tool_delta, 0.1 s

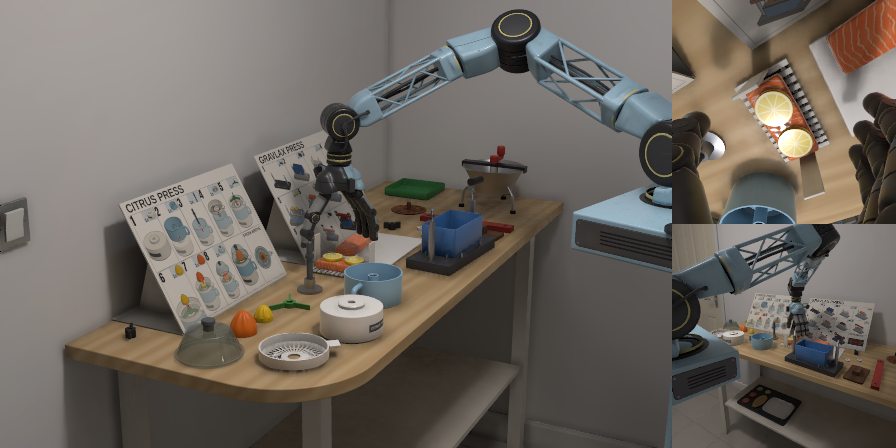R 2 719 2348, -2 100 0, 86 2 51, 146, tips 0 -87 176, 30 85 178, 0 83 178, -30 85 178. Base. Camera 813, 0 28 96, 100 0 0

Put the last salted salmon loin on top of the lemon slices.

R517520476505507519483t500510500i500490500m500490500r500490500 B500500500
